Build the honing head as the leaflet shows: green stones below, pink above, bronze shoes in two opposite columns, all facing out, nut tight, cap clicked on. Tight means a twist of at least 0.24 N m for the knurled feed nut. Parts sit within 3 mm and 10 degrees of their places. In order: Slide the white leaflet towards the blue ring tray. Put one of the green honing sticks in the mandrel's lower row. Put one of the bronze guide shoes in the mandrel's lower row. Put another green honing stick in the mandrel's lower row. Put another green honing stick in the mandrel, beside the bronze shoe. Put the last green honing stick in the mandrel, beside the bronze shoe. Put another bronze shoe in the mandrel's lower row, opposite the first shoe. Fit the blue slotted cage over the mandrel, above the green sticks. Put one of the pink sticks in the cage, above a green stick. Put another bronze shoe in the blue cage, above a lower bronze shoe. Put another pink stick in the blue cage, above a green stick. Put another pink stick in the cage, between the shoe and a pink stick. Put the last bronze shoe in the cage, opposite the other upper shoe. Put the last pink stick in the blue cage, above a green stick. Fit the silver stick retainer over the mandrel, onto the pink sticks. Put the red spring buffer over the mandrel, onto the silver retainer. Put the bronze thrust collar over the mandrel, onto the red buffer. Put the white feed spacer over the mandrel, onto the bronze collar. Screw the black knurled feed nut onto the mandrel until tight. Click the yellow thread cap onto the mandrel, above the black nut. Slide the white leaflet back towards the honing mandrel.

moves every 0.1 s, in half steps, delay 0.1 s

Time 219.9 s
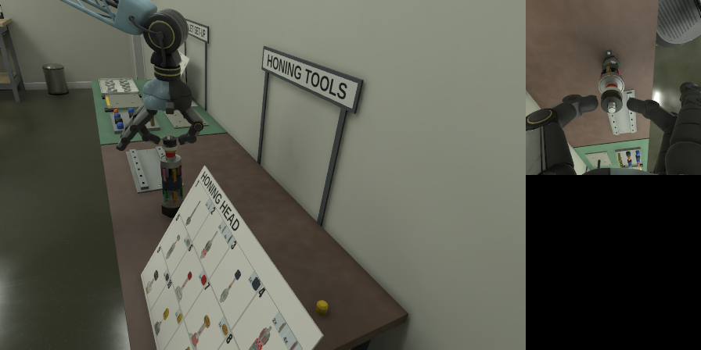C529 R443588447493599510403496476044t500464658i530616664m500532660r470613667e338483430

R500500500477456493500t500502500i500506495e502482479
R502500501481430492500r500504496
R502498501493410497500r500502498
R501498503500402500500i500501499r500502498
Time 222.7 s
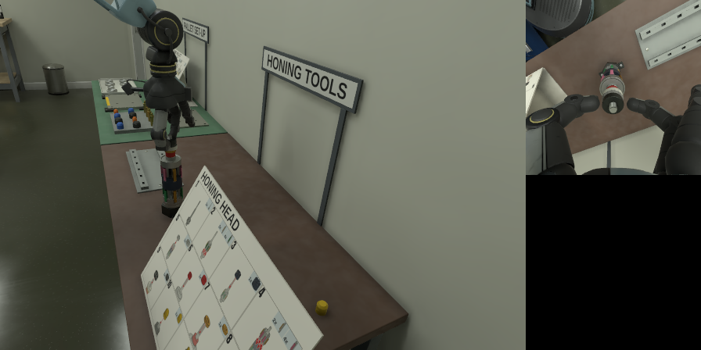C529 R443588447500600504497497600042t500466658i530625657m500532660r470622660e363460385

R503500499500416500500
R500500500500418500500
R500500500499416502500
R500500500499414502500
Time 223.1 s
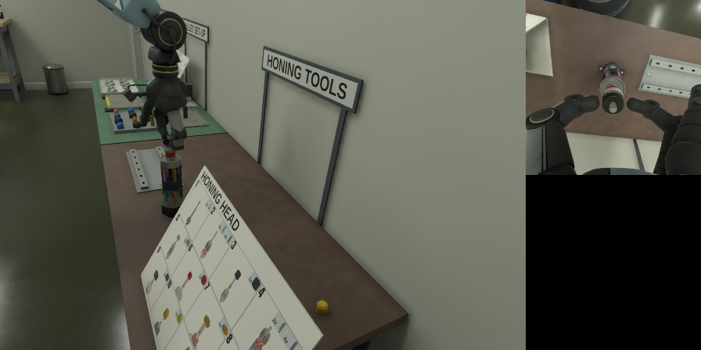C529 R443588447498600503444496583042t500466658i530625657m500532660r470622660e367461383

R500500500500416500500t500502500m500498500r500503497
R500500500500426500500t500506500m500495500
R500500500500442500500m500495500e506502502
R500500500500466500500t500505500m500495500
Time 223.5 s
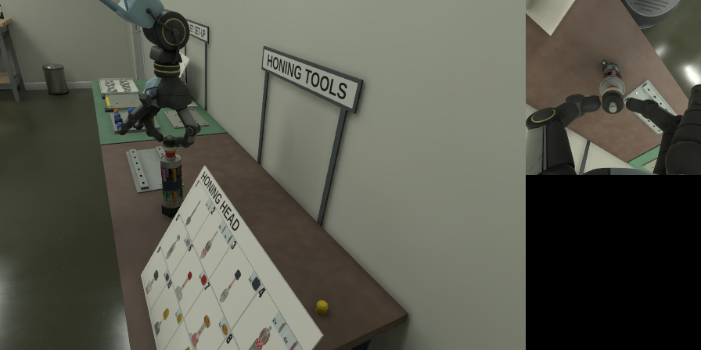C529 R443588447496600501404496529037t500469658i530625657m500529660r470621660e370461381

Rt500503500m500495500
Rt500498500m500495500
R500500500500504500500m500495500
R500500500500522500500t500501498i500499501m500496498r500503497
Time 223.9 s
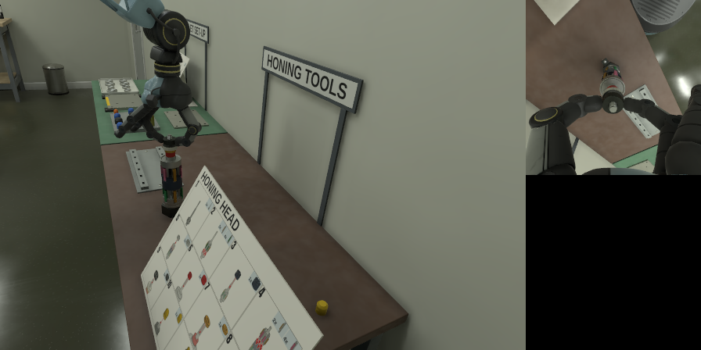C529 R443588447496600501402496520031t500471659i530625657m500525661r470621661e370461381

R500500500500544500500t500505498i500493506m500492496r500499500
R502500501500566500500t500508497m500489494r500496503
R502500501500580500500i500492506r500494505
R500500500500586500500t500507497i500492506m500488495r500495504
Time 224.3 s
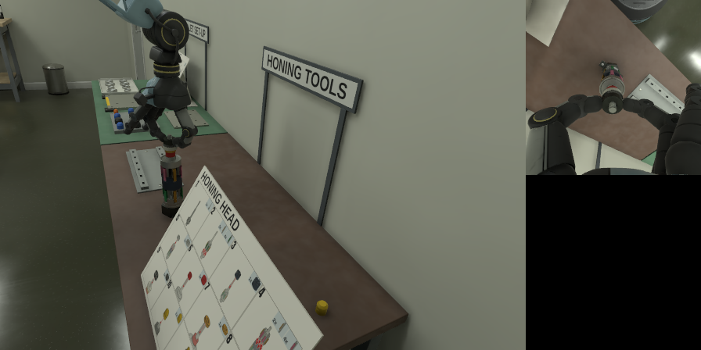C529 R443589447497600502417496555028t500472657i530619662m500523660r470614666e369461382

R500500500500586500500i500492506r500496502
R500498500501584498500i500492505r500497502
R500498500501584498500i500492505r500498501
R501500498502584501500i500492505r500494503
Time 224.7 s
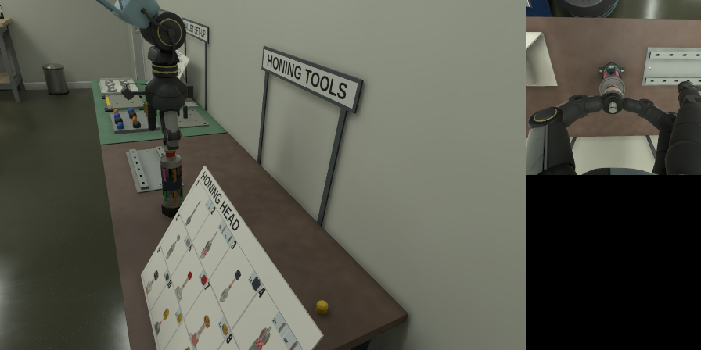C529 R443589447499600503467497594028t500472657i530609669m500523660r470609669e366460384

R501500498502584501500i500492505r500495503
R501498498500584500500i500492505r500494503
R500498500500584500500t500506498i500493503r500494503
R500500500501584498500
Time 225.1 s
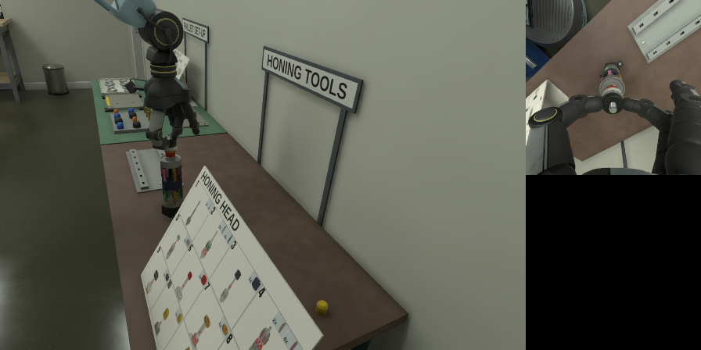C529 R443589447501600503531496595028t500473657i530600674m500523660r470603673e363460386

R499500497501582498500r500495502
R498500499500582500500i500498501r500495502e480504522
R500500500500584500500
R500498500500584500500
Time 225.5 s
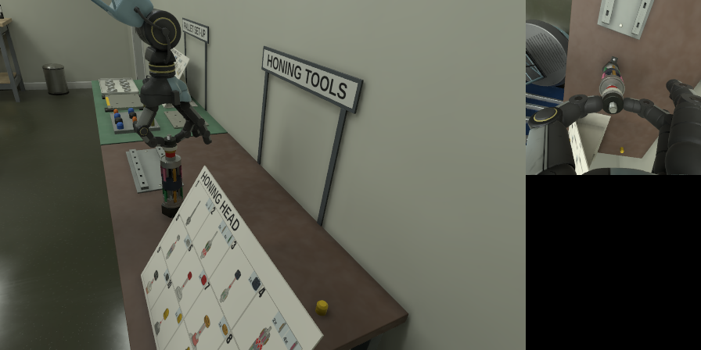C529 R443589447503600502581496558028t500473657i530596676m500523660r470596675e359461389

R499498497501584498500
R498500499501584498500
R498500499501584498500
R500500500500584500500
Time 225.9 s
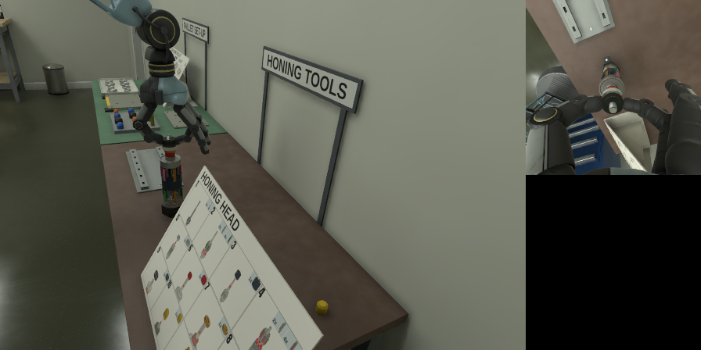C529 R443589447504600500600496506028t500473657i530595676m500523660r470595676e355462394

R498500499500586500500
R498500499501588498500
R498498499501590498500e477514534
R498500499501590498500
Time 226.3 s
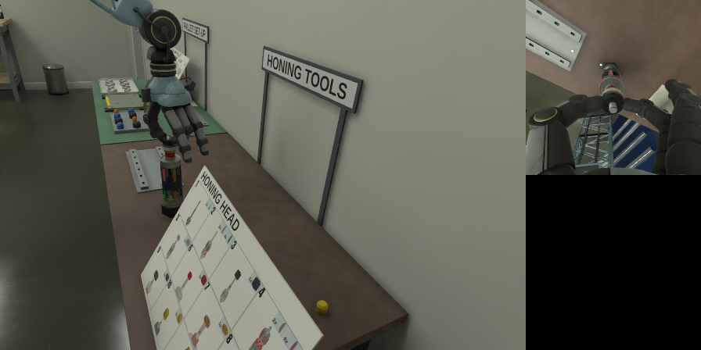C529 R443589447503600497577496436028t500473657i530595676m500523660r470595676e352464400

R500500500501592498500
R498500499500594500500
R498500499500594500500
R498500499501594498500
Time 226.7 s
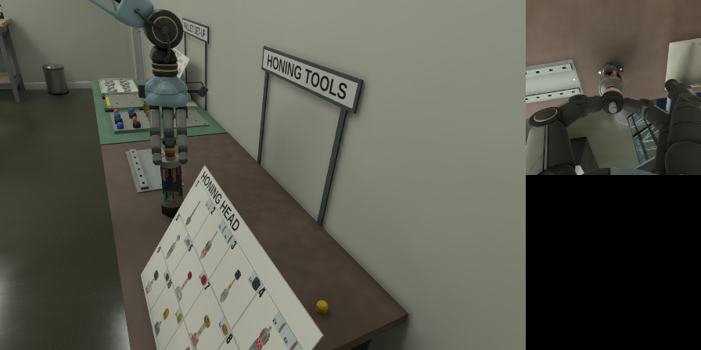C529 R443589447500600496517496402027t500473657i530595676m500523660r470595676e347468408

R498500499501596498500
R498500499500598500500e477532551
R500500500500598500500
R499500502500598500500
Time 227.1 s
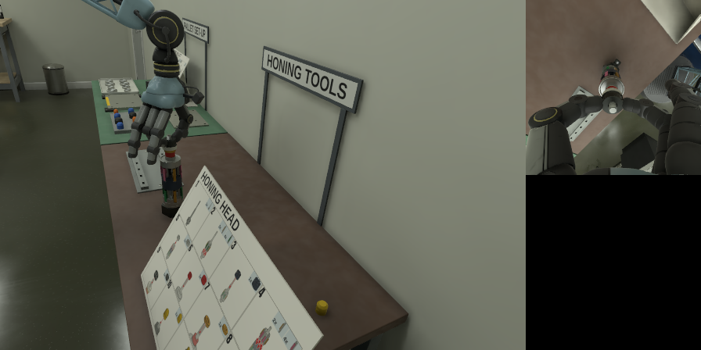C529 R443589447498600497454496411027t500472658i530595676m500523660r470595676e343474418

R498500499500596500500t500505498m500490496
R498500499498582499500t500502499m500496498
R498500499498552499500t500499500m500501500
R500500500500520500500
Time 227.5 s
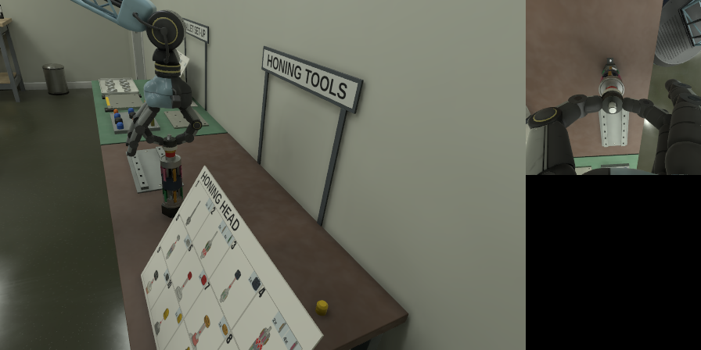C529 R443589447496600498406496466028t500471658i530595676m500523660r470595676e338481427

R500500500m500501500
R500500500500500500500t500499500m500501500
Rt500498500m500503500
Rt500494500i500508496m500508500r500508496
Rt500493500i500517491m500506500r500518490
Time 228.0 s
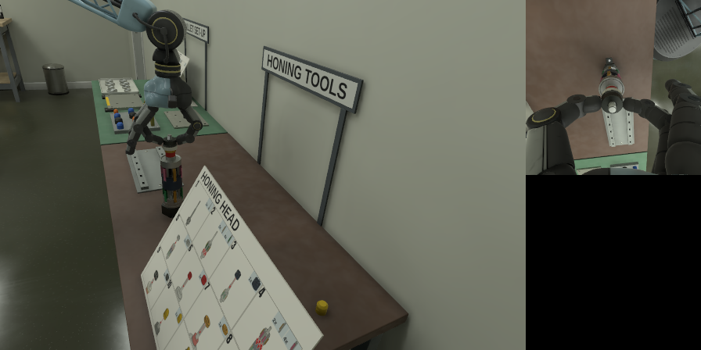C529 R443589447496600499404496471032t500470658i530595676m500525660r470595676e338482429

Rt500496500i500517490r500520488
Rt500499500i500516489r500518488
Rt500502500i500514489r500513490
Ri500511491r500509493
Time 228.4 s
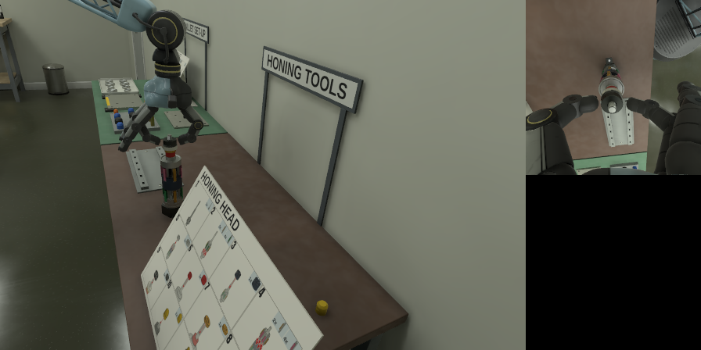C529 R443589447496600499404496471043t500464658i530612666m500531661r470615665e338482429

Ri500508494
hold
Rr500501499
hold
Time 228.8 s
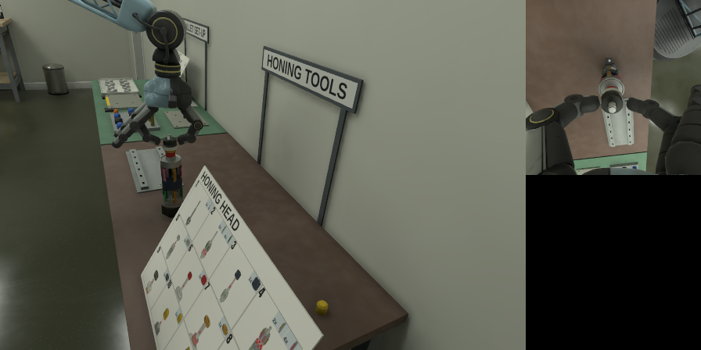C529 R443589447496600499404496471042t500466658i530625657m500531661r470624657e338482429

hold
R500500500500476500500
R500500500500450500500
R500500500500428500500
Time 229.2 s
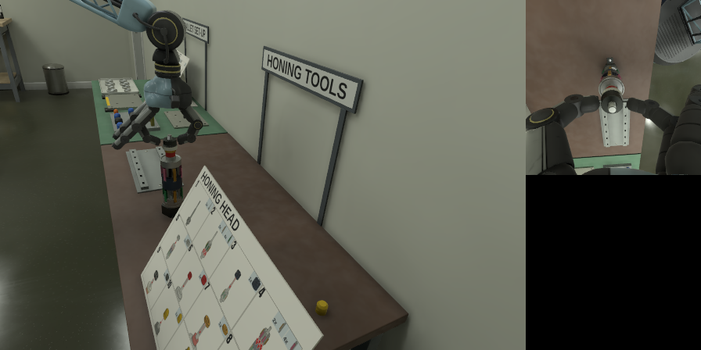C529 R443589447496600498409496459042t500466658i530625657m500531661r470625657e338481428

R500500500500412500500
R500498500500404500500
R500498500500402500500
R500500500500402500500
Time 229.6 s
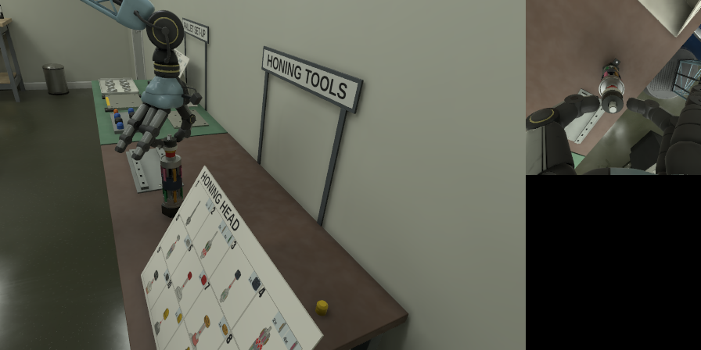C529 R443589447498600497446496416042t500466658i530625657m500531661r470625657e342475419

R500500500500402500500
R500498500500404500500
R500498500498406499500
R500500500498406499500
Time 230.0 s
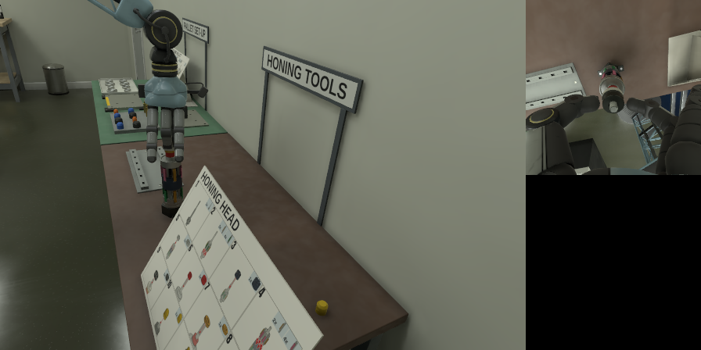C529 R443589447501600496527496404042t500466658i530625657m500531661r470625657e347468409

R500500500499408502500e515486467
R500498500499412502500
R499500502500412500500
R500500500500414500500
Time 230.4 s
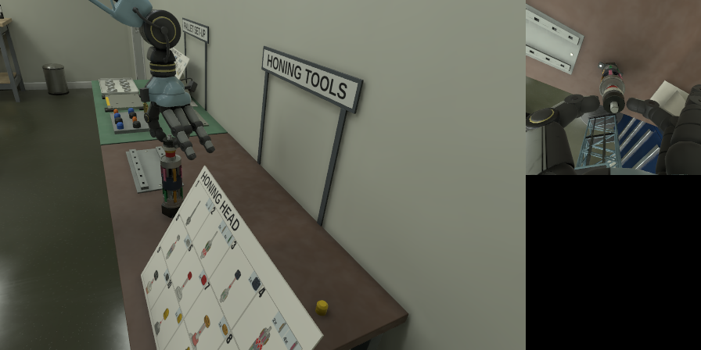C529 R443589447503600497583496444042t500466658i530625657m500531661r470625657e351465402

R501500498500416500500
R500500500500414500500
R498500499499414502500
R501498498499416502500
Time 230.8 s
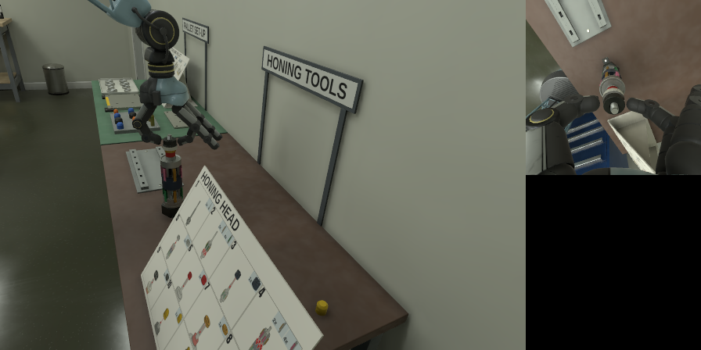C529 R443589447504600500600496507042t500466658i530625657m500531661r470625657e355462395

R500500500500418500500
R500500500500418500500
R501498498500418500500
R501498498500418500500
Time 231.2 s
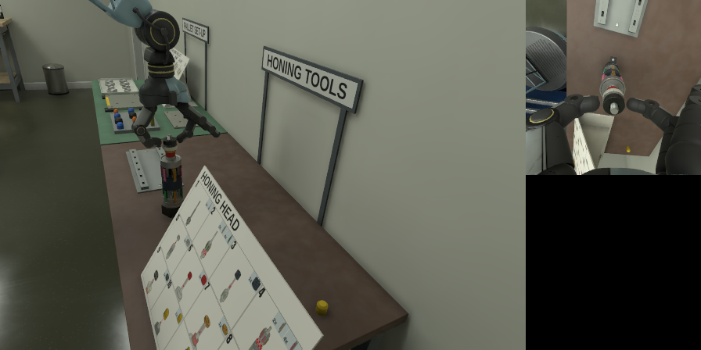C529 R443589447503600502576496565042t500466658i530625657m500531661r470625657e359461389

R501500498499418502500
R500500500499418502500
R502500501500418500500
R500500500500418500500e511500494
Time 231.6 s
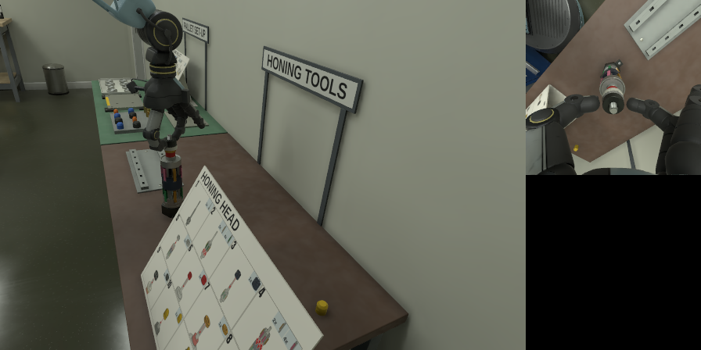C529 R443589447501600504523496597042t500466658i530625657m500531661r470625657e362460386

R500500500498418499500
R500502500498416499500
R501500498499416502500
R500500500499416502500
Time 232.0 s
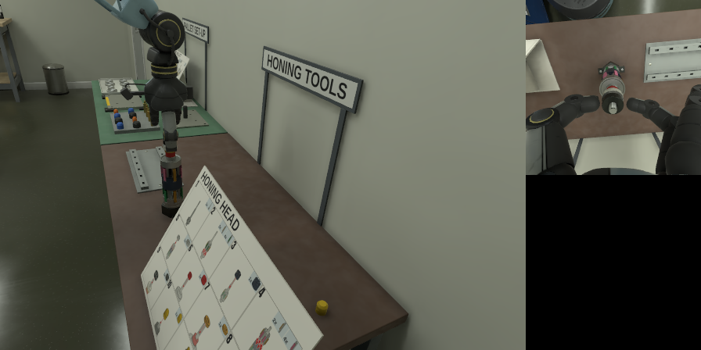C529 R443589447499600503460496592042t500466658i530625657m500531661r470625657e365460384

R500500500500414500500
R500500500500414500500
R501498498500420500500t500504500m500497499
R502500501498432499500t500506500m500494499
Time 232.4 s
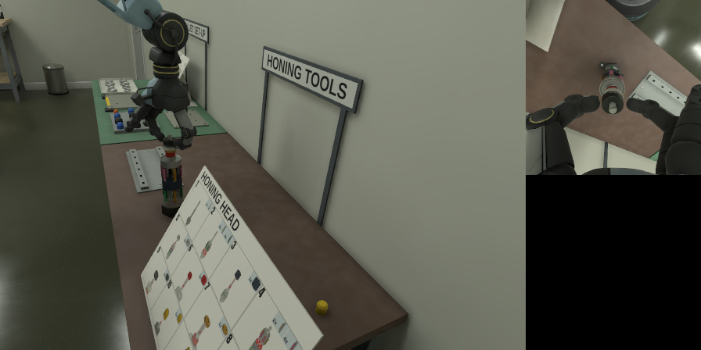C529 R443589447497600502413496549041t500467658i530625657m500531661r470625657e369461382

R500500500498452499500
R500500500500476500500t500504500m500495500
R500500500t500498500m500495500
Rt500498500m500499500
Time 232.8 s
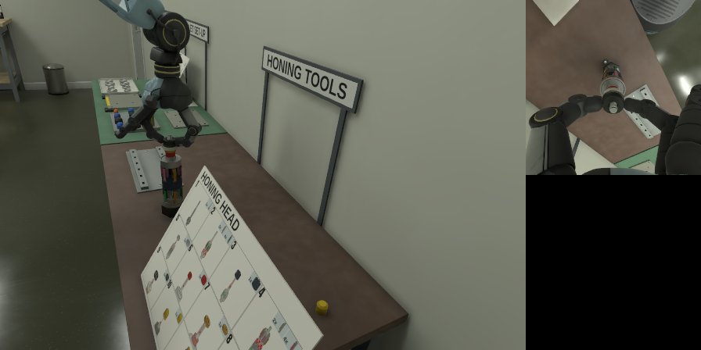C529 R443589447497600501402497520031t500472658i530625657m500526660r470625657e371461381

R500500500500510500500t500501499i500498502m500495498r500497503
R500500500500532500500t500505498i500494505m500492496r500493506
R500500500500554500500t500507497i500491508m500489495r500493506
R500500500500572500500i500492507r500492506
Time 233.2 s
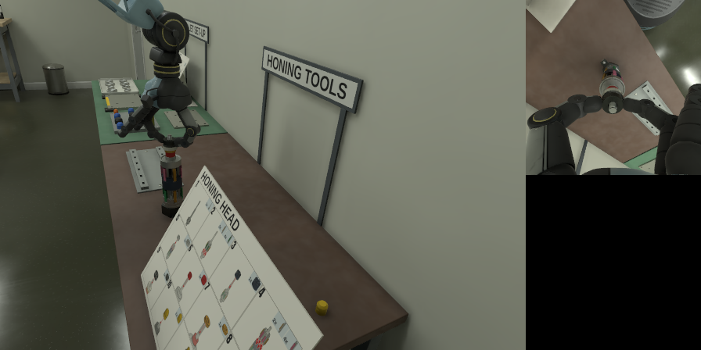C529 R443589447497600501407497536029t500471657i530621660m500524659r470621661e370461381

R500500500502584501500t500507498i500492506m500489496r500492506
R500500500502586501500i500492506r500492506
R500500500500586500500i500494504r500492505e481498514
R500500500500586500500r500492505
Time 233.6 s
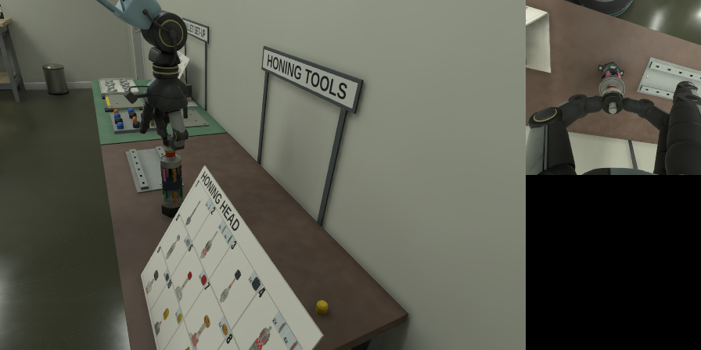C529 R443589447498600503439496579028t500472657i530610669m500523659r470613667e367461382

R500500500500584500500m500488495r500492505
R500500500501582498500i500502499r500492505
R500500500501582498500
R499500497502582501500
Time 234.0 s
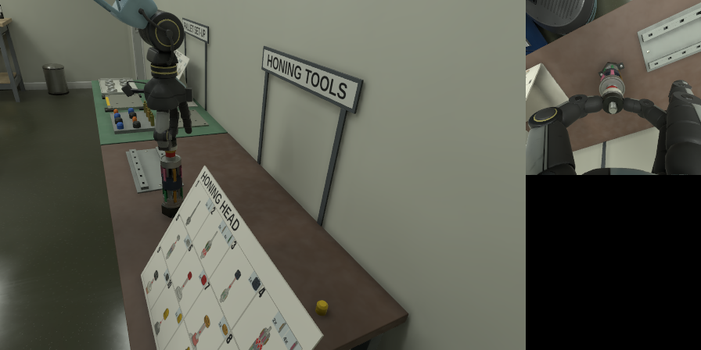C529 R443589447501600504506496600028t500472657i530605672m500523660r470602673e364460385

R501500498502582501500
R498500499500582500500
R498500499500582500500
R500500500501582498500
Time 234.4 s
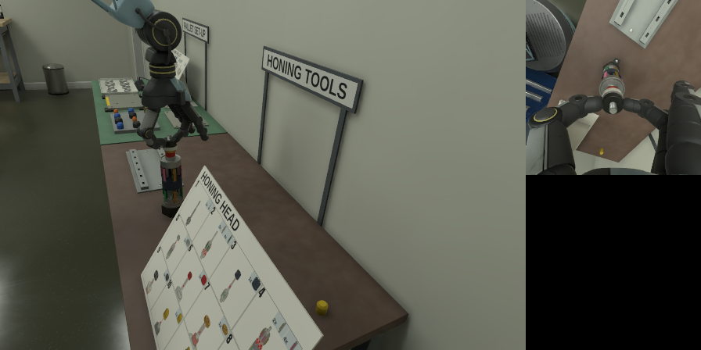C529 R443589447502600503564496577028t500472657i530607671m500524660r470600675e361461388

R498500499501584498500e478504521
R498500499500584500500
R498500499500582500500
R500500500501584498500
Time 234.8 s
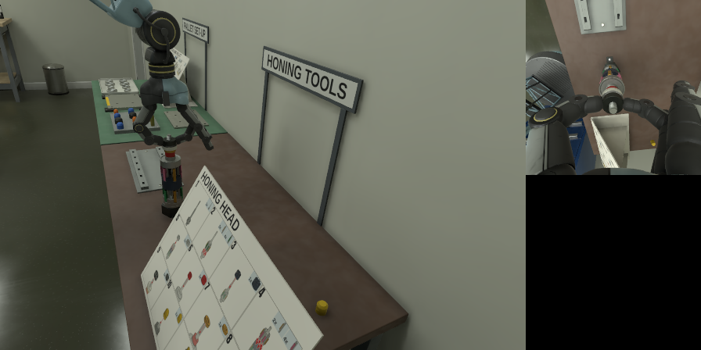C529 R443589447504600501595496531028t500472657i530607671m500524660r470600675e357462392

R498500499501586498500
R498500499501586498500
R498500499503588499500
R498500499502590501500
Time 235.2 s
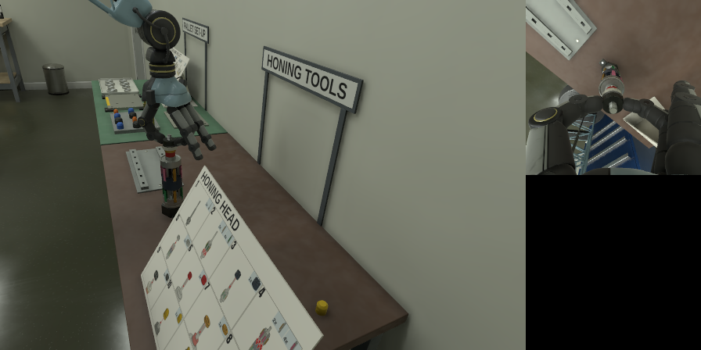C529 R443589447504600498591496459028t500473657i530607671m500524660r470600675e353463397

R498500499500590500500e477518540
R500500500500592500500
R497500501501592498500
R498500499501592498500
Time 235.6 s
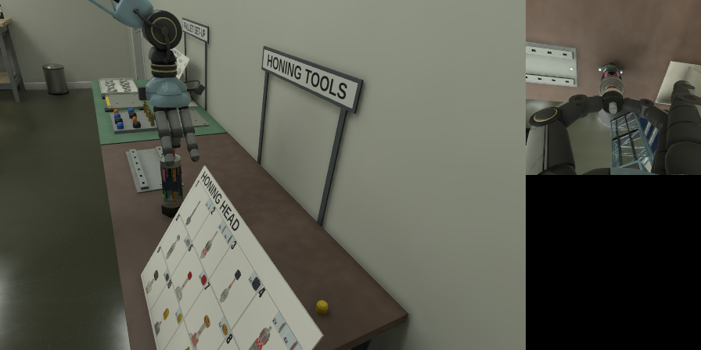C529 R443589447502600497544497410028t500472657i530607671m500524660r470600675e349467405

R498500499500594500500
R498500499500596500500
R500500500500596500500
R497500501500596500500
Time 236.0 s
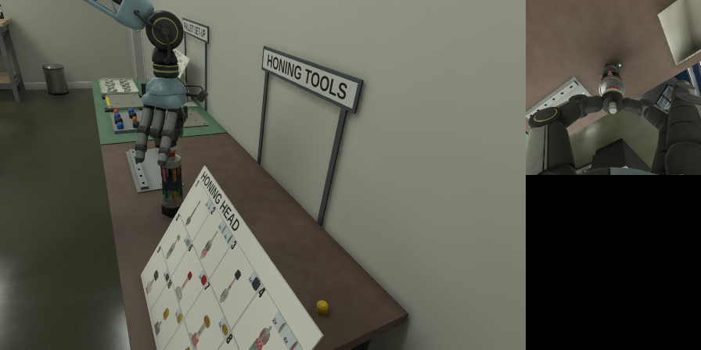C529 R443589447499600497473497404028t500472658i530607671m500523660r470600675e345471414

R500500500500596500500t500505498m500490496
R498500499500582500500t500502499i500501500m500496498
R498500499500564500500t500499500m500500501
R500500500498538499500m500501500
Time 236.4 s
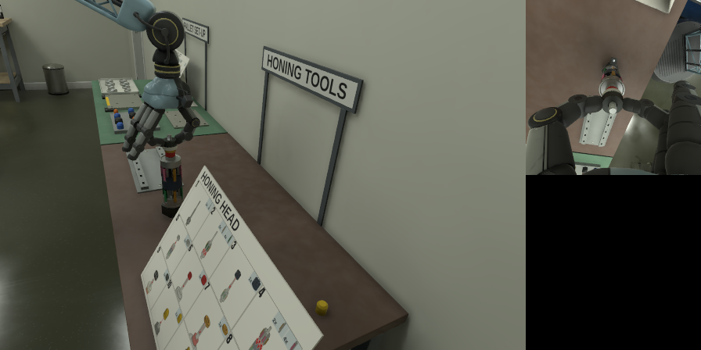C529 R443589447497600498419496441029t500472658i530607671m500524660r470600675e341477422

Ri500500501m500501500
Rt500500499
Rt500498500m500502500
Rt500494501i500504498m500507499r500506497
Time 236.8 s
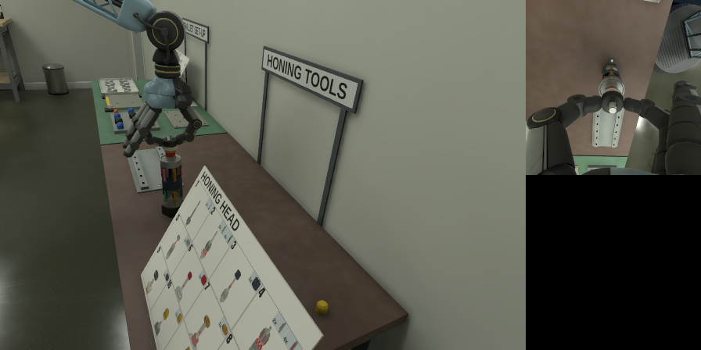C529 R443589447497600498413496450032t500470658i530607671m500525660r470600675e340479425

Rt500493501i500511492r500514491
Rt500496500i500512491m500505500r500514491
Rt500500499i500510492r500511492
R500500500500482500500t500501500i500508493r500512491
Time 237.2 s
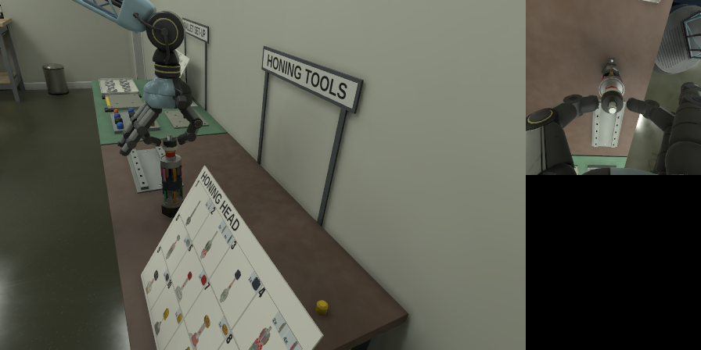C529 R443589447497600498414496450043t500465658i530616664m500531660r470613667e340479425

R500500500500458500500i500507494r500510492
R500500500500432500500r500508493e511478472
R500500500500412500500
R500498500500404500500i500501499
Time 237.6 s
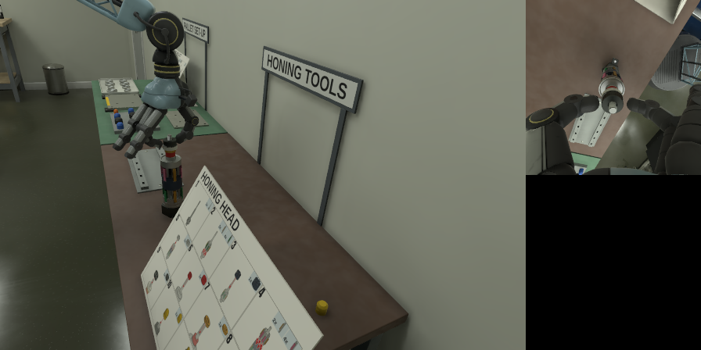C529 R443589447498600497439496421043t500466658i530624658m500532660r470623659e341476421

R501498498499404502500r500504497
R500500500499404502500
R501500503500406500500r500503497
R500498500500408500500r500501499
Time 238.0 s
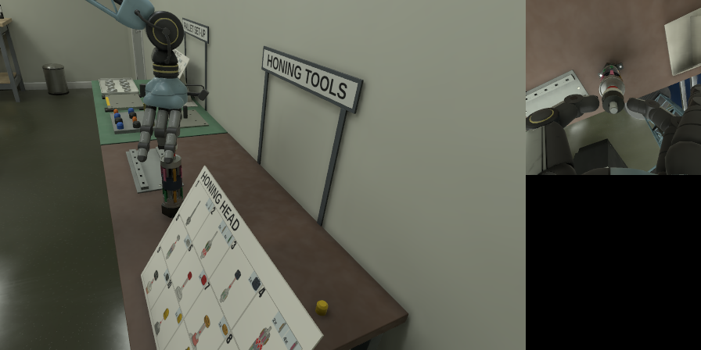C529 R443589447500600496508496400043t500466658i530624657m500532660r470624657e346470412

R498498499500408500500
R500500500500408500500
R500500500500408500500
R500500500500410500500
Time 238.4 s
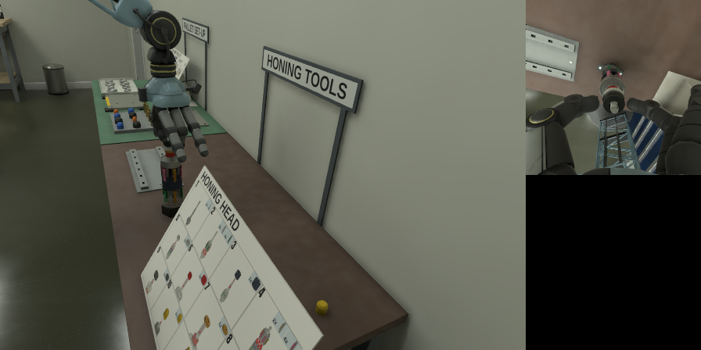C529 R443589447503600497571496430043t500466658i530624657m500532660r470625657e350466403

R500498500500412500500e513488473
R500498500500414500500
R498500499499414502500
R501500498499414502500
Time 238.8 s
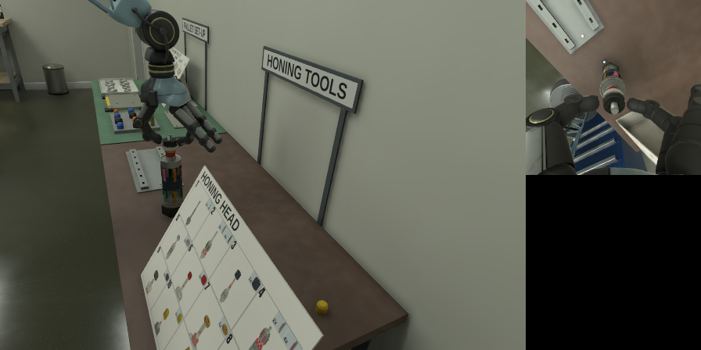C529 R443589447504600499598496482043t500466658i530624657m500532660r470625657e354463396

R501500498500416500500
R500500500500418500500
R500500500500418500500
R500500500500418500500
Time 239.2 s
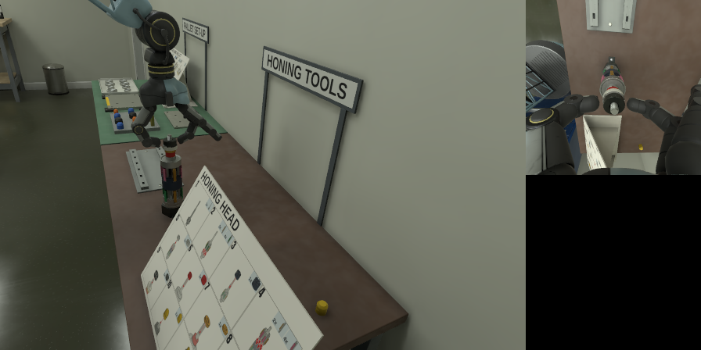C529 R443589447504600502589496545043t500466658i530624657m500532660r470625657e358461391

R500498500500420500500
R500498500500420500500
R501500498498418499500
R501500498497418501500
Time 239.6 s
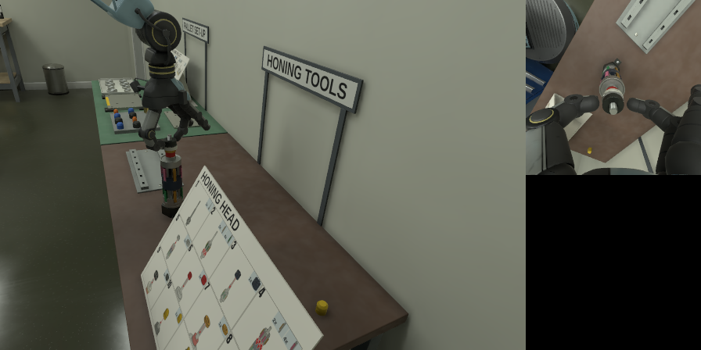C529 R443589447502600504538496592043t500466658i530624657m500532660r470625657e361460387

R500500500499418502500
R500502500499418502500
R501500498500418500500
R500500500500416500500e510502496
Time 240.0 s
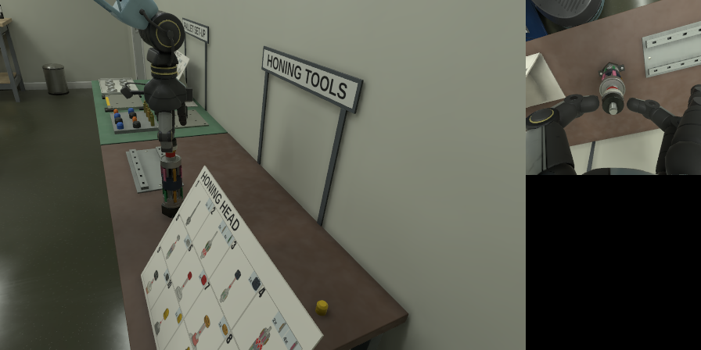C529 R443589447499600504476496597043t500466658i530624657m500532660r470625657e365460384

R500500500500414500500
R499500502500414500500
R503500499497416501500
R501500498497420501500t500504500m500497500
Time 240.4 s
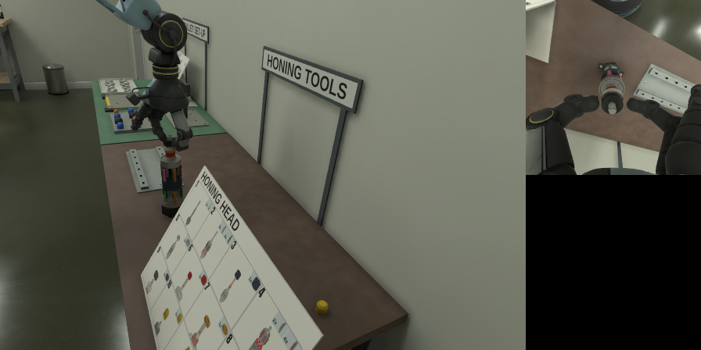C529 R443589447497600503422496562043t500466658i530624657m500532660r470625657e368461382

R500500500500432500500t500506500m500495500
R500500500500450500500t500506500m500495500
R500500500500476500500m500495500
R500500500500494500500t500503500m500495500
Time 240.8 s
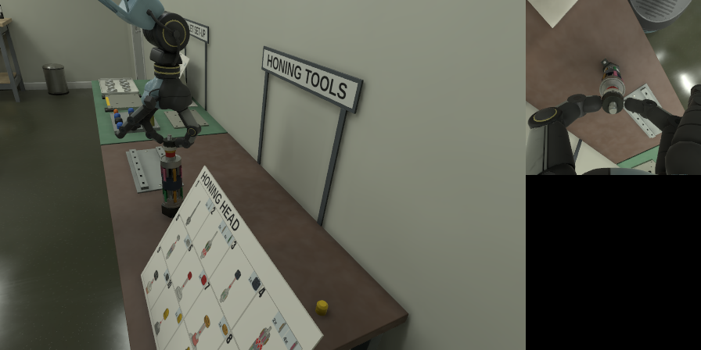C529 R443589447496600501402496522033t500471658i530624657m500527660r470625657e371461381

Rt500498500m500495500
R500500500500510500500t500500499m500497499r500499501
R500500500500532500500t500503497i500494505m500494496r500494505
R500500500500554500500t500506497i500493506m500489495r500493506
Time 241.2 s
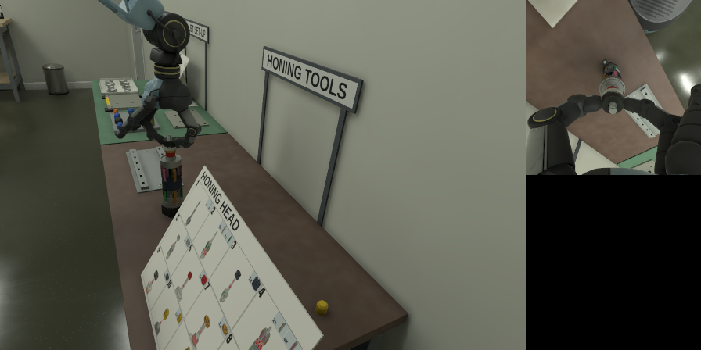C529 R443589447496600501404496527031t500471658i530624657m500525660r470625657e371461381

R500500500500572500500i500493506m500490495r500493506
R500500500502582501500t500507498i500492506m500489496r500492506
R500498500503586499500i500492506m500489496r500492506
R500498500501586498500i500492506r500492506
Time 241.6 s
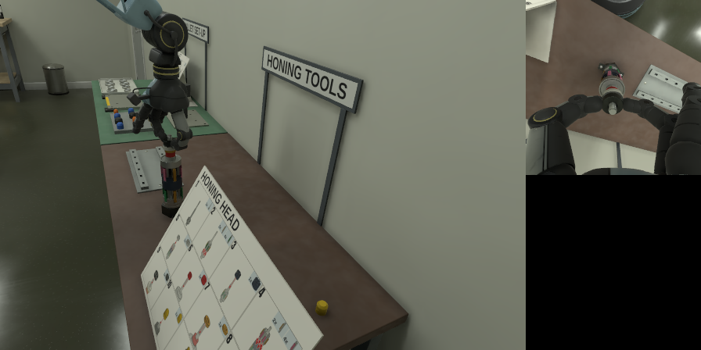C529 R443590447497600503427496568028t500472657i530617664m500523659r470617664e368461382

R501500498500584500500i500492505r500492505
R501500498502584501500i500492505r500492505
R500500500502584501500i500493504r500493504
R500500500500582500500i500493504m500488495r500492504
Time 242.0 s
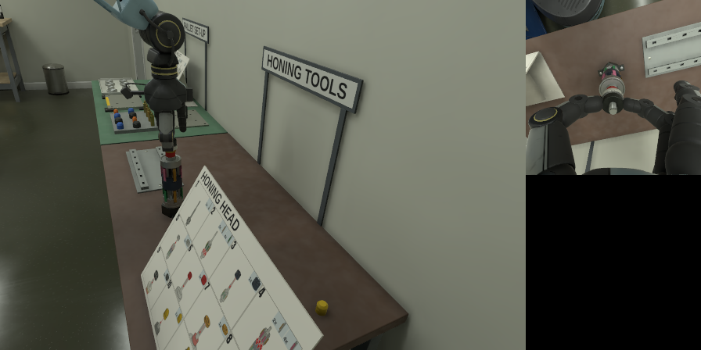C529 R443589447500600504491496599027t500473657i530606671m500523660r470606671e365460384

R500500500500582500500e480502518
R499500497500582500500i500495502r500494503
R498500499500582500500r500495502
R500500500501582498500i500497501
